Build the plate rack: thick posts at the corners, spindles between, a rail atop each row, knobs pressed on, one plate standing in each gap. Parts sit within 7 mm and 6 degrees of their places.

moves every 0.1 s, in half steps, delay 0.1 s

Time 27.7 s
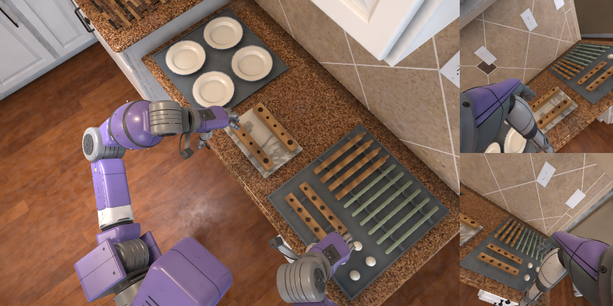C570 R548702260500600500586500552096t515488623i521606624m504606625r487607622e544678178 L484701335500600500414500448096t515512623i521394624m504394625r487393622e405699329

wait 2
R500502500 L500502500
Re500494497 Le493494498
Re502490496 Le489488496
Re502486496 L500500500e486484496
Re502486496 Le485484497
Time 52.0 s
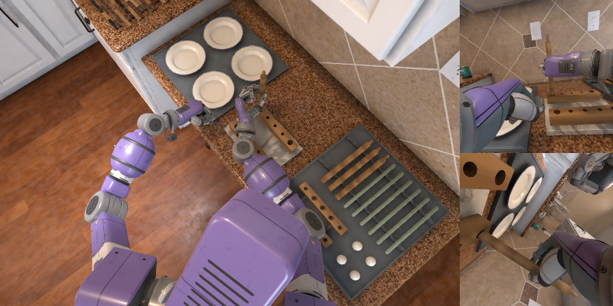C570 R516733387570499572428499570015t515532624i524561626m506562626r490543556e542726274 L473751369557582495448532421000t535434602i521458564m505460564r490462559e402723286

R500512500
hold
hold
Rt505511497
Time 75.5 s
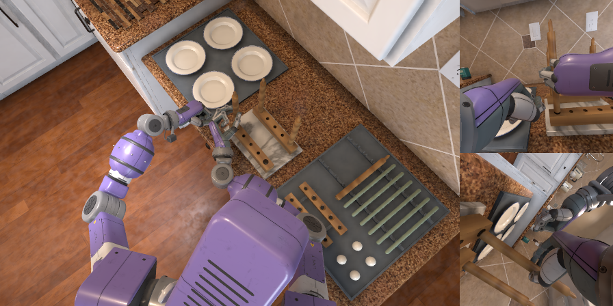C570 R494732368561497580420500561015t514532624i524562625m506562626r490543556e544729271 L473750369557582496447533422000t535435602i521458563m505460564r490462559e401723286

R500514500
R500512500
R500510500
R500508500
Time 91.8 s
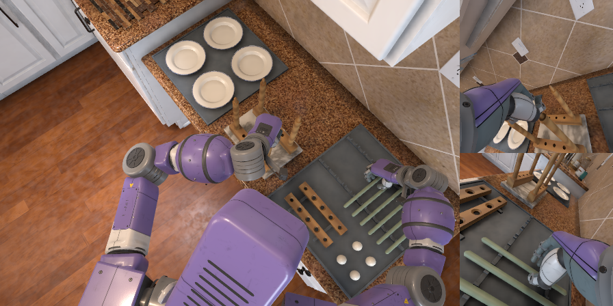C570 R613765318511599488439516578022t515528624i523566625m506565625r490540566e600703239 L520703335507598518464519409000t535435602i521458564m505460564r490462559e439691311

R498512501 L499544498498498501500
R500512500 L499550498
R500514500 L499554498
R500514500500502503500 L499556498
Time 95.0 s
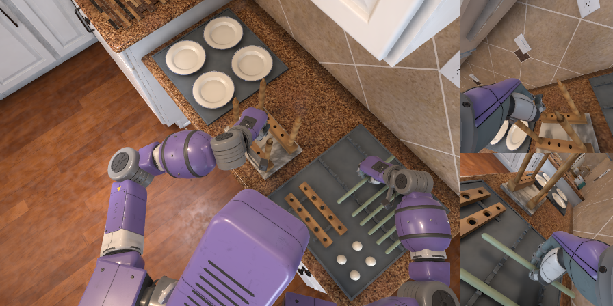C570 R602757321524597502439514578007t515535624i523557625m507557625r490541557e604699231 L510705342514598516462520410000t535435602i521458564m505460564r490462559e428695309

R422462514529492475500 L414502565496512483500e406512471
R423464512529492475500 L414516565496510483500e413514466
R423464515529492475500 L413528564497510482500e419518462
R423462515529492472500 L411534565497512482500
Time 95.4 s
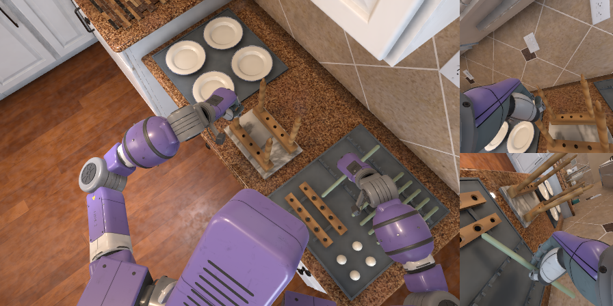C570 R586749324541588523437509577007t515535624i523557625m507557625r490542556e606697226 L493706356527596511457522413000t535435602i520458564m506460564r490462559e408697304

R423462515529494472500 L414540563498512484500
R424464514530494474500 L421546558497510485500
R425468511529494475500 L436560545496510483500
R424470507529492472500 L455574529496512483500
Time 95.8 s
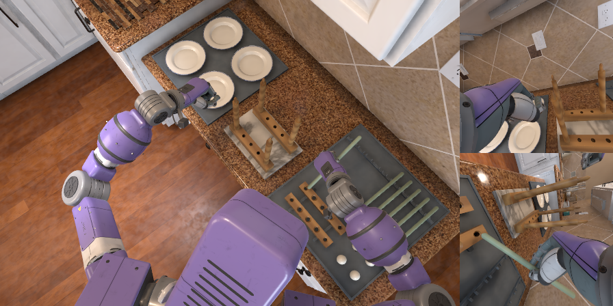C570 R571740328555571543435505576007t515535624i523557625m507557625r490542556e604702229 L476714368539592506452525416000t535435602i520458564m506459564r490462559e396701296

R423476495529492472500 L476592512498512484500
R425480487529494472500 L493602500498510484500
R422486476529494472500e468550520 L503614493496510483500
R423490471529494472500 L504606492497510485500
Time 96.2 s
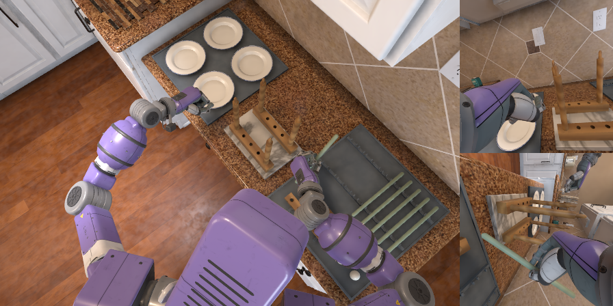C570 R554734327564549559432502573007t515535624i523557625m507557625r490542556e598712234 L472734370550587500449530419000t535435602i520458564m506459564r490462559e394710291

R421490468529494472500 L503590493498510487500
R421492468529494472500 L501564494499506491500
R423492471528494473500 L502532496
R422492476527496476500 L502512499500502500500
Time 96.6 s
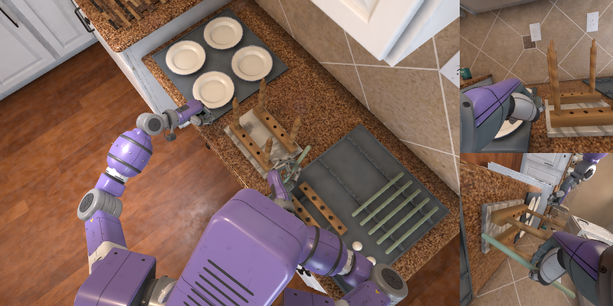C570 R538731321568522570429501570007t515535624i523557625m507557625r490542556e590724237 L472750369557582495447532422000t535435602i520458564m506459564r490462559e399720287

R419492493524502478500e429552535
R418494516517508483500e412548552 L500500500
R412498542509516489500e387544569
R413500561504522495500e369534575
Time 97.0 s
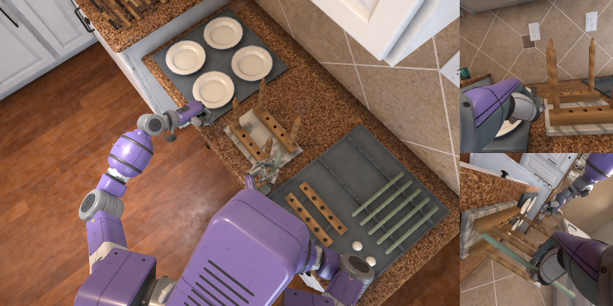C570 R521729321572502569431500572007t515535624i523557625m507557625r490542556e575735244 L473751369557582495446533422000t535435602i520458564m506459564r490462559e399721287

R428498575502524499500e377514572
R447498581500524500500e394498562
R478500584500522500500e424486551
R505500587500520500500t499511497i500496499r500501499e451478545
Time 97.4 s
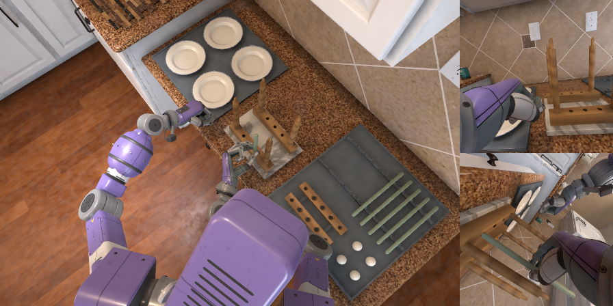C570 R508729336584499555445500584007t515535624i523557625m507557625r490542556e549739258 L473751369557582495446533422000t535435602i520458564m506459564r490462559e399721287

R527502586498516501500e473474538
R540502584498514501500e484472533
R555504574501516502500e492474527
R566506559501520502500
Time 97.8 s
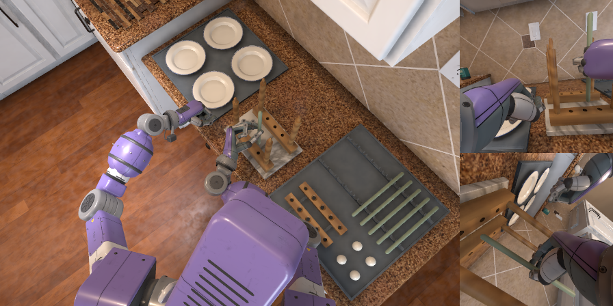C570 R514729353590499543457500590007t515535624i524557626m507557626r490543555e541734267 L473750369557582495446533422000t535435602i520458564m506459564r490462559e399721287

R578508541498524501500
R582510526498524501500
R575508516500520500500
R556506510501516502500
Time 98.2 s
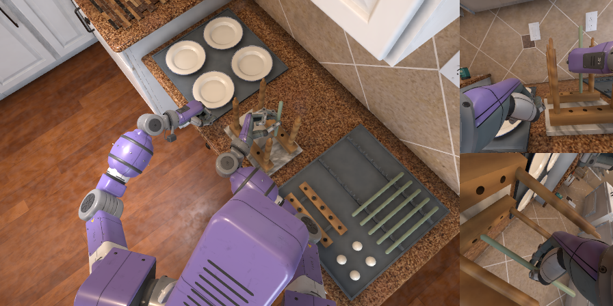C570 R529730361596499527473500596007t515535624i524557626m507557626r490543555e540730271 L473751369557582495446533422000t535435602i520458564m506459564r490462559e399721287

R528504505
R508502501500502500500
R502500499
hold
hold
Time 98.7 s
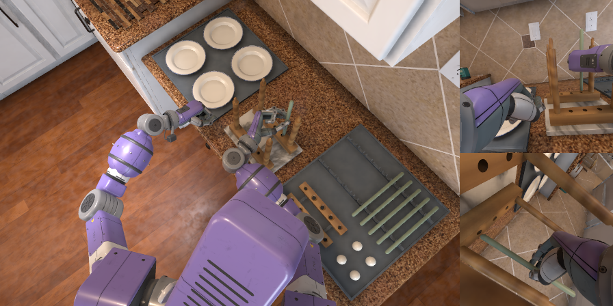C570 R535731361597499522478500597007t515535624i524557626m507557626r490543555e542729271 L473751369557582495446533422000t535435602i520458564m506459564r490462559e399721287

R498504501
R496508501501500502500
R497510500
R499510498
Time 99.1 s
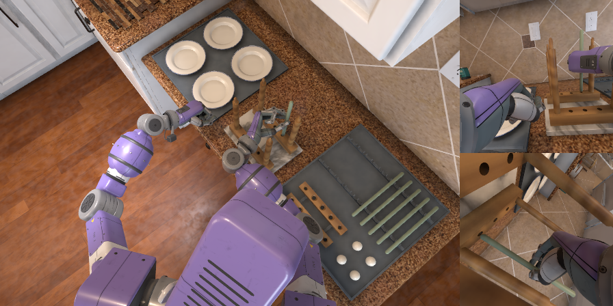C570 R534732361597500522478499597007t515535624i524557626m507557626r490543555e541730271 L473751369557582495446533422000t535435602i520458564m506459564r490462559e399721287

R500512500
R500512500
R500508500
hold
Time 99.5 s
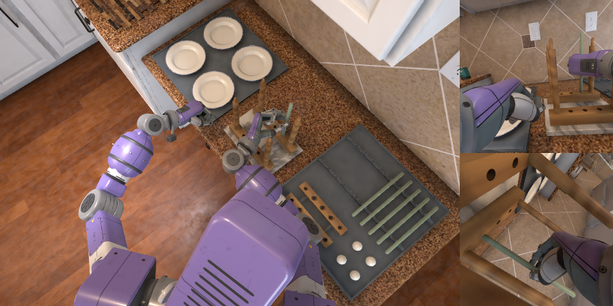C570 R534734361597500522478499597007t514535624i524557626m507557625r490543555e541730271 L473751369557582495446533422000t535435602i520458564m506459564r490462559e399721287

Rt503511496i499496498
hold
Rt502508498i499497499m499495498
R500500500t500503499i500499500m500498499
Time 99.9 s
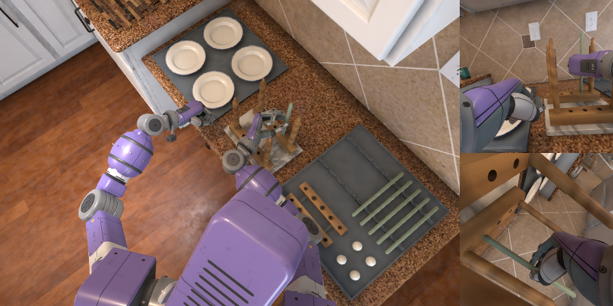C570 R534734361597500522478499597008t513534624i524557625m506557625r490543555e541730271 L473751369557582495446533422000t535435602i520458564m506459564r490462559e399721287

Rt500499500i500501500m500501500
Rt500499500i500502500m500502500
Rt500499500i500502500m500502500
Rt500498500i500503500m500503500
R497498500t500496500i500505500m500505500r500499502 L500498500
R483496497t501497500r500499505 L498488501501498502500
R467496494500498500500r500498508 L498476501501496504500
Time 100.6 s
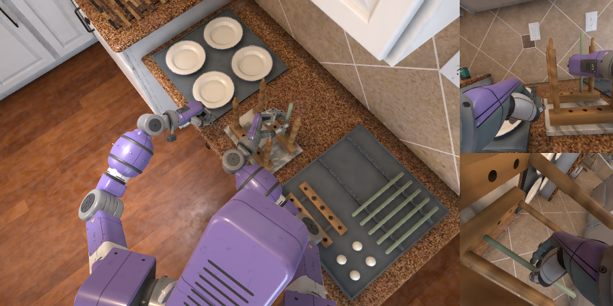C570 R534734361597500522478499597015t513531624i524561625m506561625r490543556e541730271 L473750369557582495446533422000t535435602i520458564m506459564r490462559e399721287

R446500489500488500500t502500500r500498507e486502500 L498458504501496504500
R432504484500478500500r500499505e495508493 L498448504502496506500
R426506471499472498500 L498442504501494509500
R430508456499472498500r500500502 L500442503501494509500e485464513
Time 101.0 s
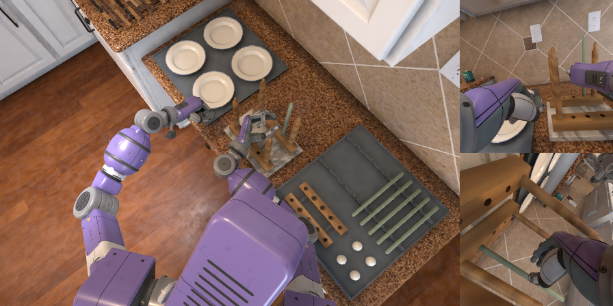C570 R524734359595500530470499595019t515530624i524564625m506564625r490540564e538731270 L472743370554584498448531421000t535435602i520458564m506459564r490462559e397717288

R438508433500474500500 L499440506501494509500e488464514
R450504415500476500500 L499440506503494508500e490468514
R468502405500478500500 L498442504503494508500
R489500405500480500500 L498442504501496509500
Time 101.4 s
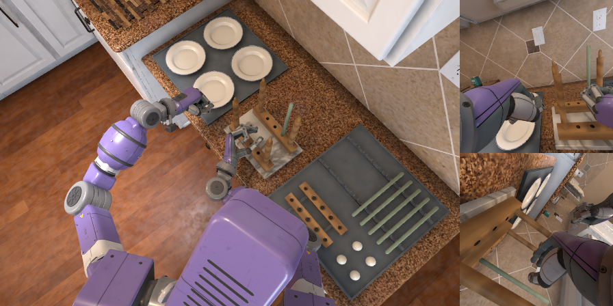C570 R510735347587500548452500587019t515530624i524564625m506564625r490540566e542737263 L472731371549587501450529419000t535435602i520458564m506459564r490462559e394709291

R518500407500478500500e578514445 L501442504501496509500
R545500415499476498500e603498442 L505446504501494509500
R571500423500476500500e622484434 L513454501501494509500
R583502434497478502500t500498500i500501500m500501500e625468427 L525462497501494509500
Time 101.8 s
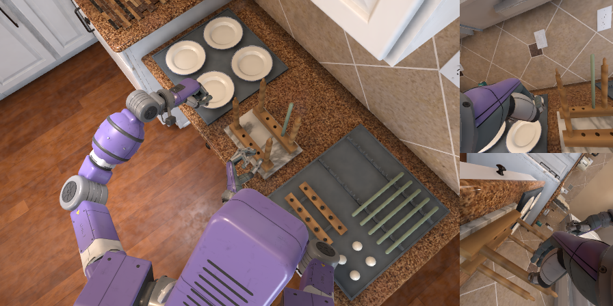C570 R512735328578500563437500578019t515530624i524564625m506564625r490540566e558740252 L471719372543590504451527417000t535435602i520458564m506459564r490462559e394703294

R588504455493484507500e614456432 L539472492503494508500
R588506475486490512500t500499500m500501500e597446444 L549478490503494508500
R588510497479498519500e578444462 L554484489500496507500
R584512512475504523500e563444475 L555484491500496507500
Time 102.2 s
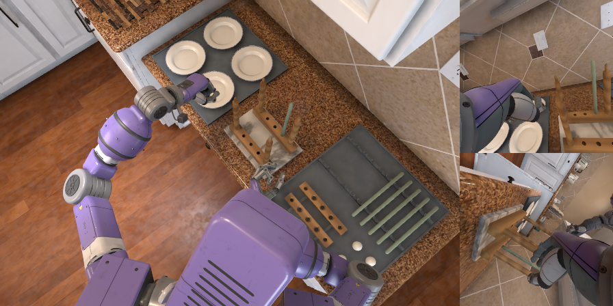C570 R529736318569508572427501569022t515528624i524565625m506565626r490540566e582732238 L479712370537592507453526415000t535435602i520458564m506459564r490462559e398700298

R583514520473508524500e555442481 L556486490503494508500
R584512519471508525500 L557484487503494508500
R584514512471508525500 L555484488501494509500
R584514505471508525500 L555484488501494509500
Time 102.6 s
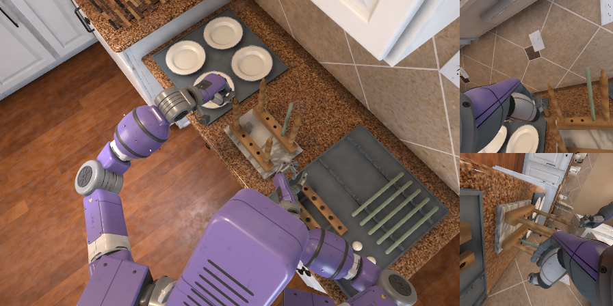C570 R547740321568533566430502571022t515528624i524565625m506565626r490540566e594719233 L490709368532594510455524414000t535435602i520458564m506459564r490462559e407699303

R583516496471508525500 L554484489503494508500
R584516487472508527500 L555486488501494509500
R586518483471506528500 L556484490501494509500
R583518483470506526500 L555486488501496509500
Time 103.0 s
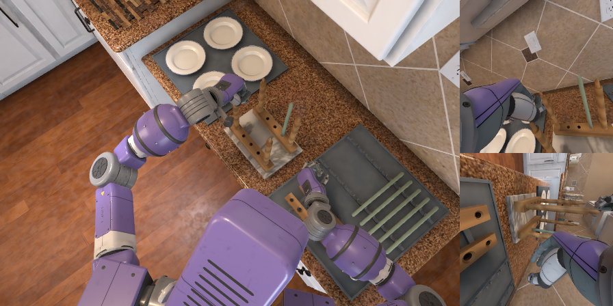C570 R565744320563558552434505575022t515528624i524565625m506565626r490540566e603705225 L502706366525596512458522412000t535435602i520458564m506459564r490462559e417696307

R585518485471508525500 L555488488503496508500
R583518483470508526500 L558492489503494508500
R582518484471506525500 L557498491501494509500e557482509
R585518485472508527500 L557500491501494509500e556478507
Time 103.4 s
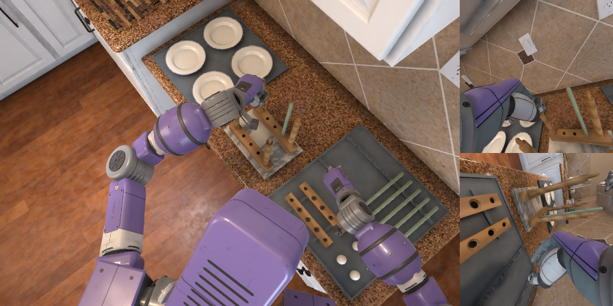C570 R582749316552578534436509577022t515528624i524565625m506565626r490540566e608693217 L513703363519597514460521411000t535435602i520458564m506459564r490462559e429692310

R585520485472508527500 L557502491503494508500
R586520483470508526500 L559502490503494508500
R585520485470506526500 L559504490503494508500
R581522487471506528500 L557504491503496508500
